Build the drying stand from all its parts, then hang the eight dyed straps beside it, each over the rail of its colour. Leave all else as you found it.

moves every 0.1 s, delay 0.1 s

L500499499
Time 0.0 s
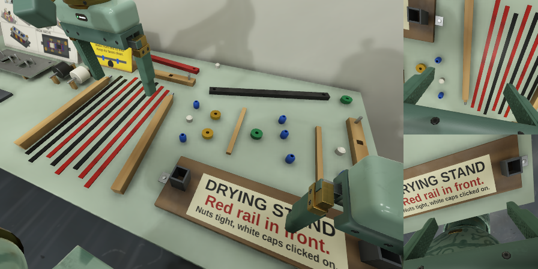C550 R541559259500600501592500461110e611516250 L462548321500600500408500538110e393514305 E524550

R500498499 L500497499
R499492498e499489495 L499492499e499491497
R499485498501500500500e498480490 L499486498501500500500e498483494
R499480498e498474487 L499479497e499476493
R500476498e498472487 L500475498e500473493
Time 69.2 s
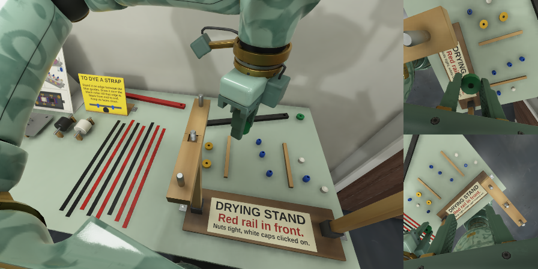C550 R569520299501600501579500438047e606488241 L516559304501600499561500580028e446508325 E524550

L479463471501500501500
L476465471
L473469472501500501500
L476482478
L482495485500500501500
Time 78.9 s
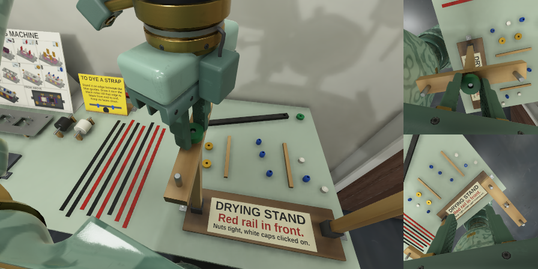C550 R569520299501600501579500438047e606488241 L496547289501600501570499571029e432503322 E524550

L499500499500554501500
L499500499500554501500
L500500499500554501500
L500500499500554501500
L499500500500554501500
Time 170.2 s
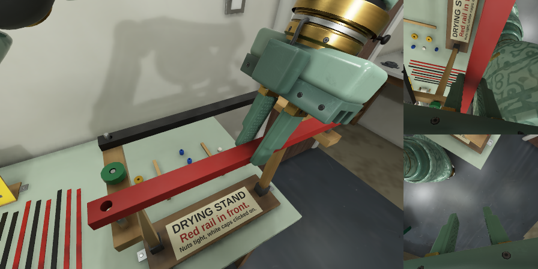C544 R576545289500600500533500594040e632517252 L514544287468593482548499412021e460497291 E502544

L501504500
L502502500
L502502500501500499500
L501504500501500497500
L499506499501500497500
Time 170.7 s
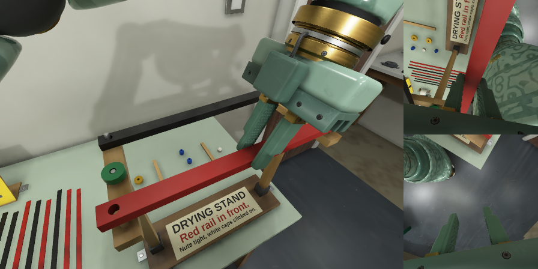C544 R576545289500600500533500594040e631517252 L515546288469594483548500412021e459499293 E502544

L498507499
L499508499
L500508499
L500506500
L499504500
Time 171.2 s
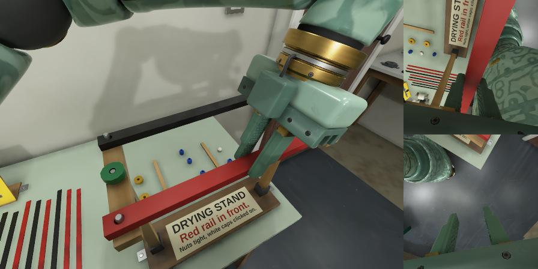C544 R576545289500600500533500594040e632517252 L515550287470594483548499412021e458503295 E502544

hold
hold
hold
L500502500500500500519
hold
L499501500
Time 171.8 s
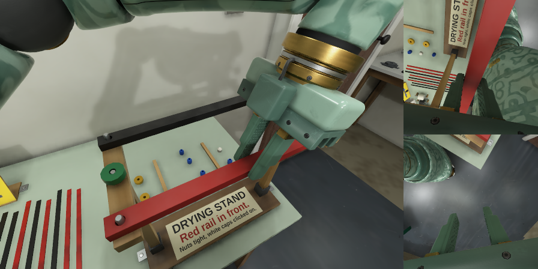C544 R576545289500600500533500594040e632517252 L515551287470594483548499412040e459503295 E502544

hold
L499497500
L499485504501501499500
L496473510501502499500
L484473520500506499500
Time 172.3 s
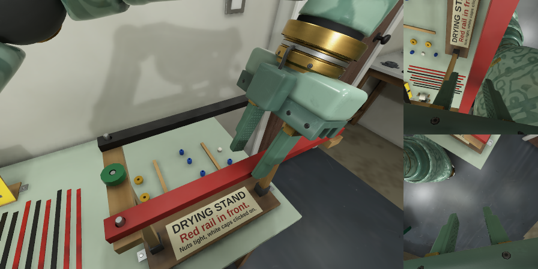C544 R576545289500600500533500594040e632517252 L514545290471594484547500412040e457498292 E502544

L471480531500511498500
L463488537501513497500e466490500
L461496539501514497496
L461503538501514498500
L461507537501515498500
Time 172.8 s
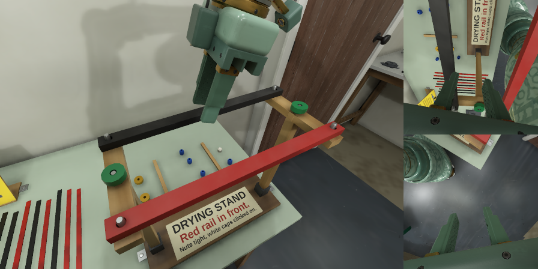C544 R576545289500600500533500594040e632517252 L495540309473596492524499403036e440493291 E502544

L461511537500515499500
L461515536500515499500
L462519535500514499500
L463521534501514499500
L464524532501514499500
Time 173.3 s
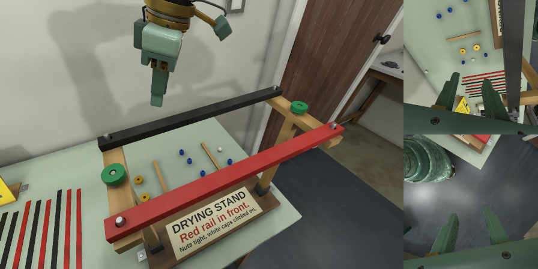C544 R576545289500600500533500594040e632517251 L473549328474597500497499400036e424498292 E502544

L464526531500514500500
L465527530500514500500
L465528530501514500500
L464529528501514500500
L464530528501514500500
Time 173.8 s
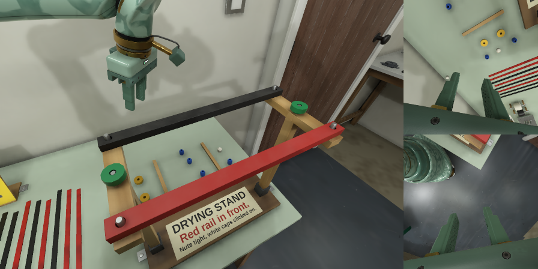C544 R576545289500600500533500594040e632517252 L452564345475597507470499405036e411507293 E502544

L464530527500514500500
L465530526501514500500
L464531525501514500500
L464532525501515500500
L464532524502515500500
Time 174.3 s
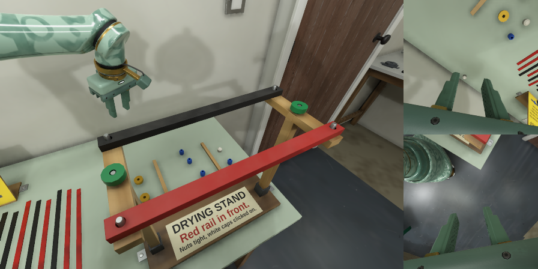C544 R576545289500600500533500594040e632517252 L432582359478597513445499417036e402518293 E502544

L464532523502514501500
L463532523502514501500
L463532522503514501500
L464533520503514501500
L464534519503514501500
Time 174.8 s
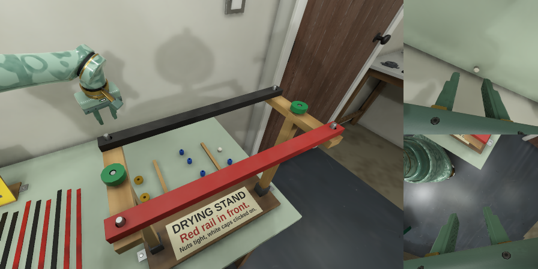C544 R576545289500600500533500594040e632517252 L411600370481596522424500435036e396531292 E502544

L465536518504514501500
L467536515504513502500
L476533510503510502500
L487528506503506501500
L495516503
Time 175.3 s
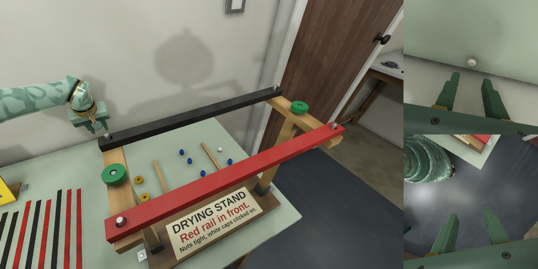C544 R576545289500600500533500594040e632517251 L396619377483594530412500452036e395544292 E502544

L500505501
hold
hold
L501513502
L501526504
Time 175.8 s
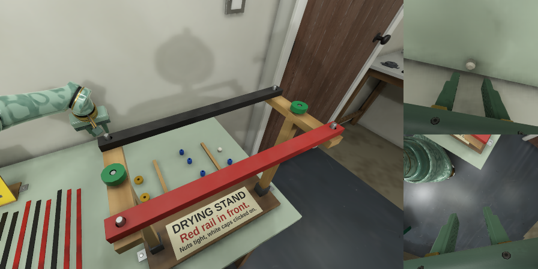C544 R576545289500600500533500594040e632517252 L396623378484594531412500452036e396547293 E502544

L502524503499500500500
L501515501
L500508499
L500504499
hold
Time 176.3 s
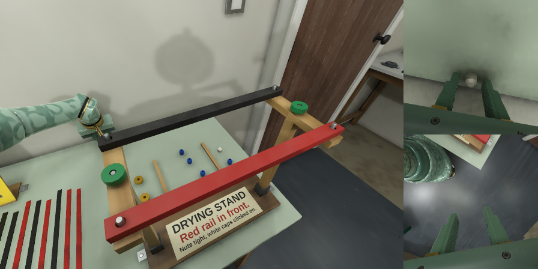C544 R576545289500600500533500594040e632517252 L396632378484594530412500452036e401552294 E502544

hold
L500499500501500500464
hold
hold
hold
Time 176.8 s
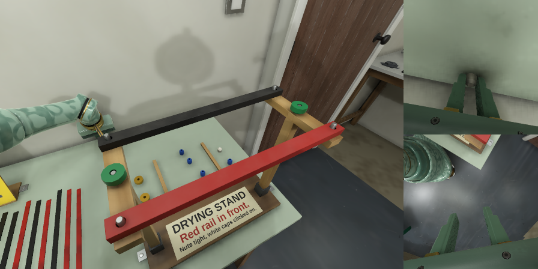C544 R576545289500600500533500594040e632517252 L396632378484594531412500452017e400552294 E502544

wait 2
E508502
E529508
E553514
E564516
E553513
hold
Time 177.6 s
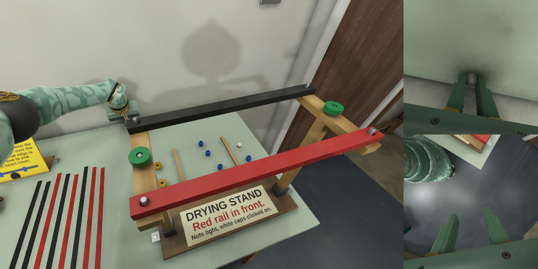C547 R587544273500600500552500585040e633516224 L429630397490594533404500471017e416551314 E514547

hold
hold
hold
hold
hold
L500497499
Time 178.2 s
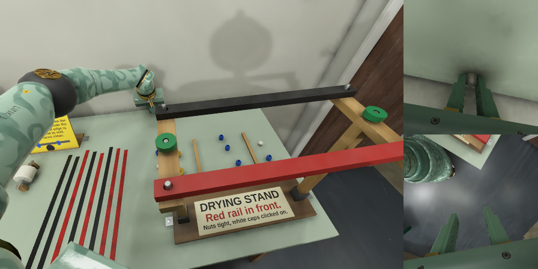C548 R590544267500600500558500581040e633515215 L442630403493594534402500478017e423551321 E519548

L501484495499500500500
L502469491499499500500
L504459482497496500500
L507455474496493500500
L509456468496491500500
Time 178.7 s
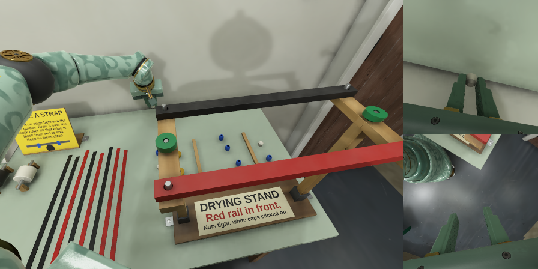C548 R590544267500600500558500581040e633515215 L445613396491595531404500473017e414538319 E519548

L510459464495490500500
L511462461495489500500
L512464459496489500500
L512465457497489500500
R500499499501500500500 L511466456497489501500
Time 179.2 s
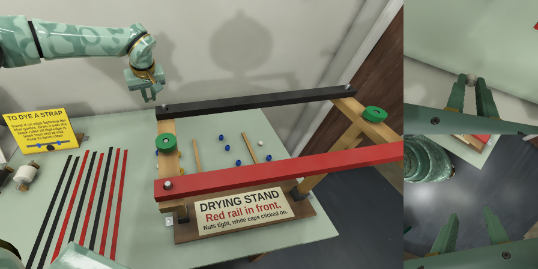C548 R590544267500600500558500581040e633515215 L451593375487596524411499455017e406524314 E519548

L511467455497489501500
L511468455498489501500
R500500500 L510469455498489501500
L510469455498489501500
L510469454499489501500
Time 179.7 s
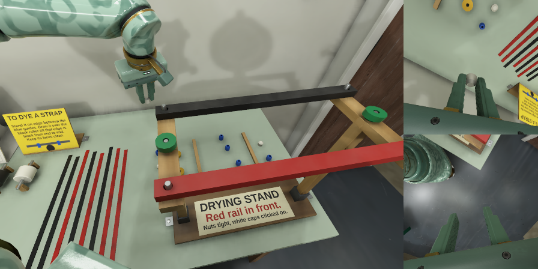C548 R590544267500600501558499581040e633516214 L458575351481597518422496438017e403513309 E519548

L510469454499489501500
L509470453499489501500
L509471453500489501500
L509471453500489501500
L510472452500489502500
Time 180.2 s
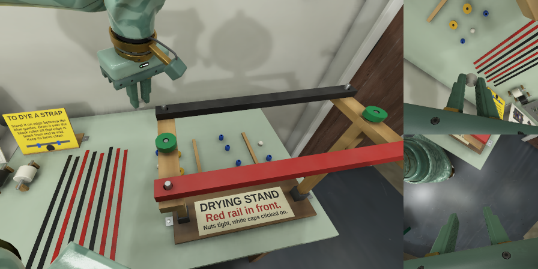C548 R590544267500600501558499581040e633516214 L464559326477596515436496423017e405504306 E519548

L510473452500489502500
L511473453501489502500
L513474453501490502500e522484500
L516476452501490501500
L519478453501490501500
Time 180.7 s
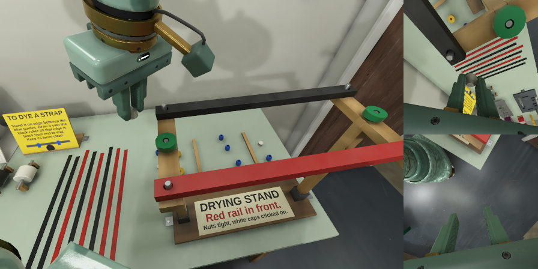C548 R590544267500600501558499581040e633516214 L471545300471595513452497412017e415494305 E519548

L522480453502490501500
L525483453502490501500
L526488455501490501500
L521497464501492500500
L514504475500495500500
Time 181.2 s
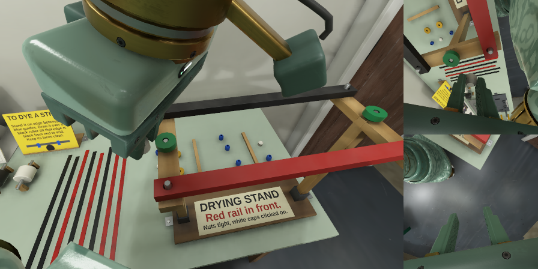C548 R590544267500600501558499581040e632516215 L484538277467594512468501405017e438487305 E519548

L507505487499497500500
hold
hold
hold
L507504495500500499500
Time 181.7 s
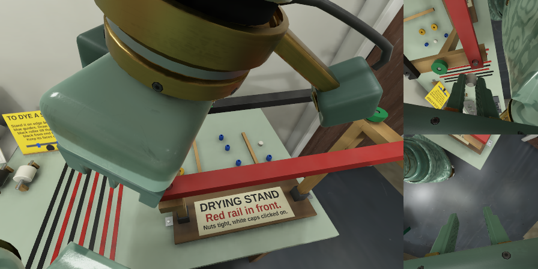C548 R590544267500600501558499581040e633516214 L486539274467594510470500405017e442487306 E519548

L513508493
L510507495
L503505498
L499504500500501499500
L499504500
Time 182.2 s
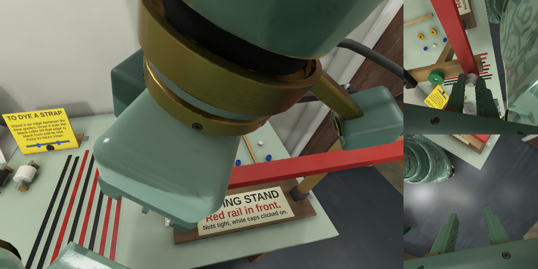C548 R590544267500600501558499581040e633516214 L490543272468594510470500405017e447489307 E519548

L500504499
L500504499
hold
hold
hold
L500500500
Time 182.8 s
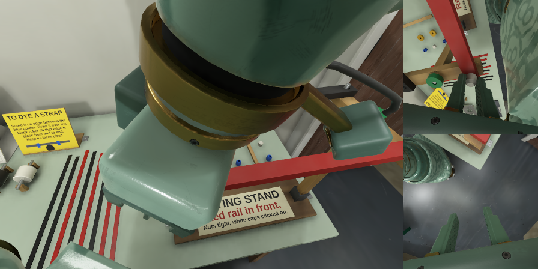C548 R590544267500600501558499581040e633516214 L490544272468594510469500405017e447490308 E519548

hold
hold
L500500500500500500510
L500500500500500500507
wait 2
L499498499499500497500
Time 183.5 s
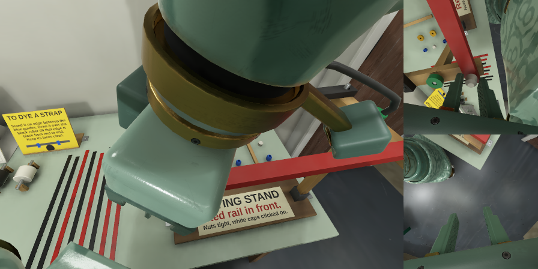C548 R590544267500600501558499581040e633516214 L490544273468594510469500405024e447490308 E519548

L499497499497500491500
L499496500496500487500
L499495500495500486500
L500495500495500486500
L500495500495500486500
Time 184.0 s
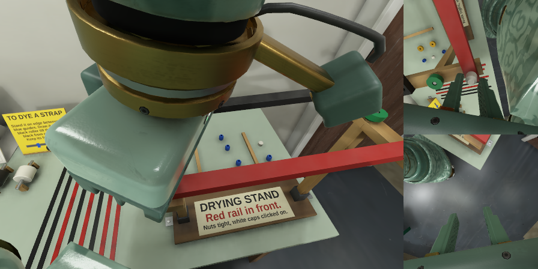C548 R590544267500600501558499581040e633516214 L490542272488599504469500405024e436496312 E519548

L500496499496500489500
hold
L500499499
hold
L500499500500500500476
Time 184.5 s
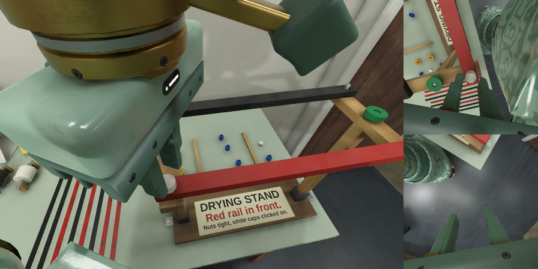C548 R590544267500600501558499581040e633516214 L490541272500600500469501405024e431499313 E519548

L499500500
hold
hold
L500501499
L500504500
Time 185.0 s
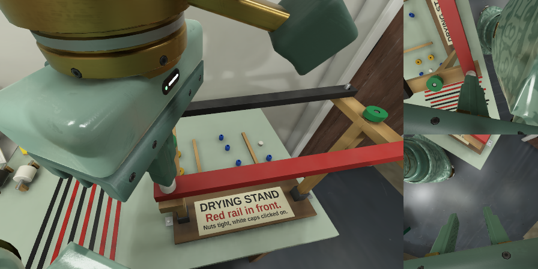C548 R590544267500600501558499581040e633516214 L490541272501600500469501405000e431499313 E519548

L500506500
L500506499
L500508499
L500510501
L499511502
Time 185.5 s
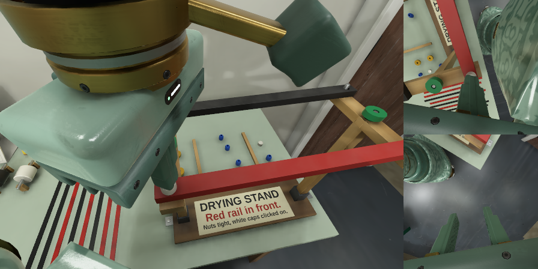C548 R590544267500600501558499581040e633516215 L490543272501600500469501405000e431500314 E519548

L499513502
hold
L499513503
hold
hold
L498505503
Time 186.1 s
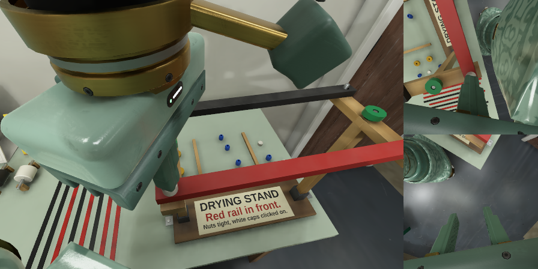C548 R590544267500600501558499581040e633516215 L491543272501600500469500405000e432500315 E519548

L497496504
L498486504
L498478502
L498472501500500500500
L499470502
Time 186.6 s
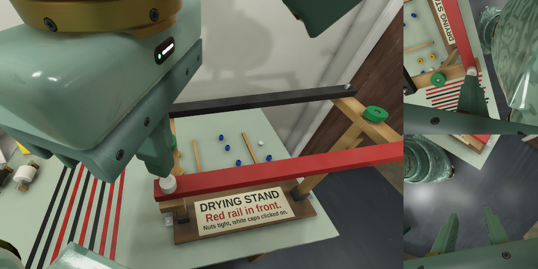C548 R590544267500600501558499581040e633516215 L490534273501600500469500405000e429496311 E519548

L501474499
L502480496
L501489496501500500500
hold
hold
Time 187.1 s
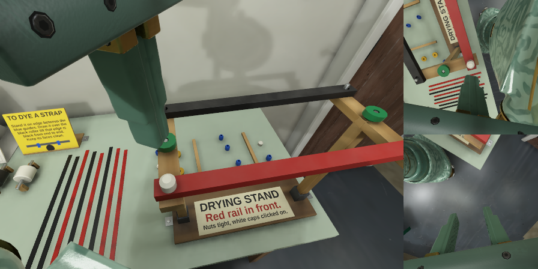C548 R590544267500600501558499581040e633516215 L490525272501600501469501405000e429491307 E519548

hold
hold
hold
B500498503
B500491513
B500482528
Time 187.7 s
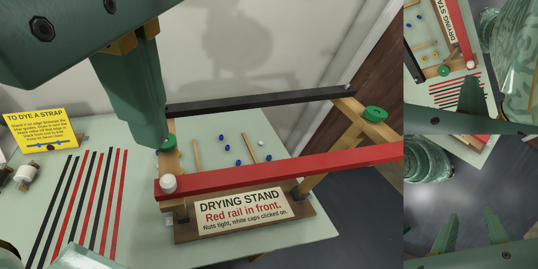C548 R590544267500600501558499581040e634516215 L490525272501600501469501405000e430491307 E519548

L502499499 B501473542
B502465553
B502459562
L501500500 B503456568
B503454571
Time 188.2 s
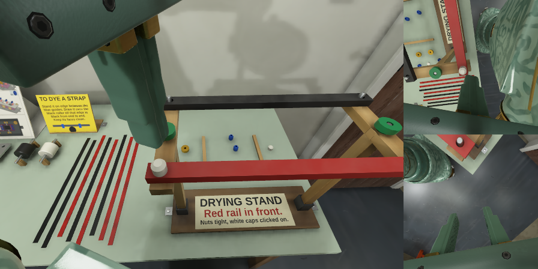C548 R590544267500600501558499581040e635516218 L490525272501600501469501405000e429491305 E519548

B503454571
B503456567
B502460560
B501467551
B501475540
